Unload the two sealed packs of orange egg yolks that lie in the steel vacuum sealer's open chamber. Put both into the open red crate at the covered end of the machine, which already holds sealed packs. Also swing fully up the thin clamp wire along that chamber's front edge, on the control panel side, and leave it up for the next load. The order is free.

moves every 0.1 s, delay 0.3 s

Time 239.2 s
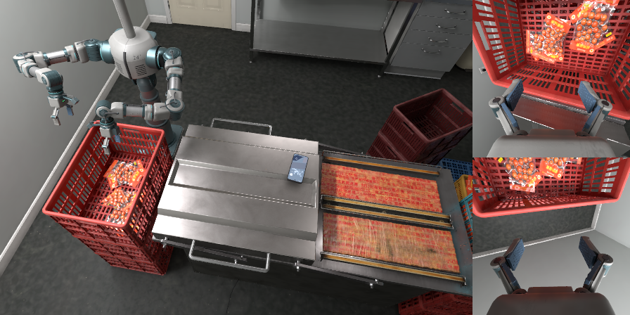C556 R282788502494594467484466407096e226753571 L347801476494594467516533593096e425774511

L503495514e504491500
hold
hold
hold
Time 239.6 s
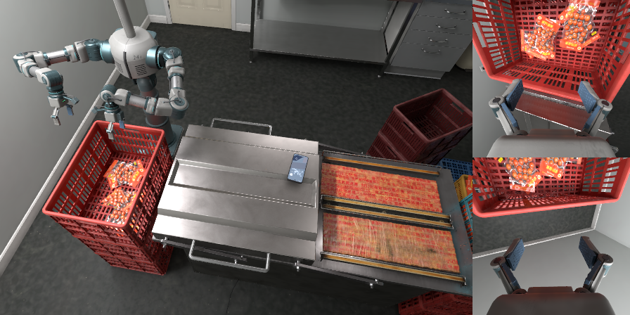C556 R282788502494594467484466407096e226753572 L349795489494594466516534593096e427771511

hold
hold
hold
L500499501
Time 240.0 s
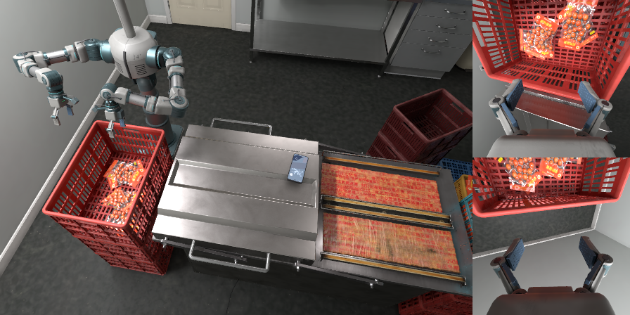C556 R282788502494594467484466407096e226753572 L349795490494594467516534593096e427770511

hold
hold
hold
hold
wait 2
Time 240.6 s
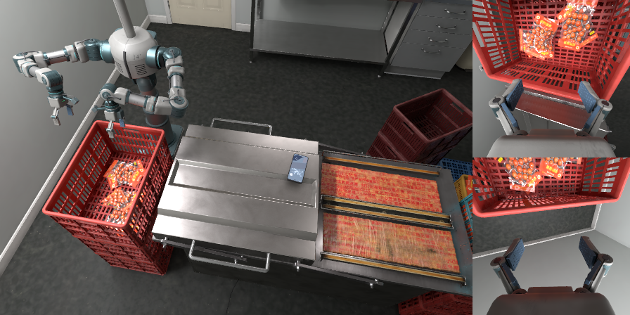C556 R282788502494594467484466407096e226753572 L349795490495594467516534593096e427770511

hold
hold
hold
hold
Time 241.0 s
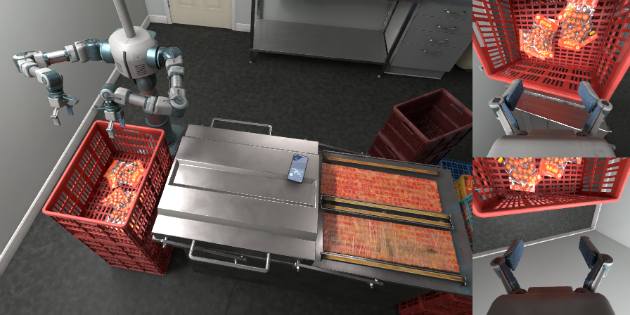C556 R282788502494594467484466407096e226753572 L349795490495594467516534593096e427770511

hold
hold
hold
hold
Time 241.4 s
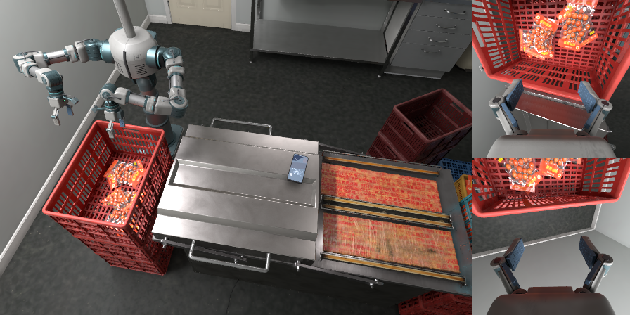C556 R282788502494594467484466407096e226753572 L349795490495594467516534593096e427770511

done
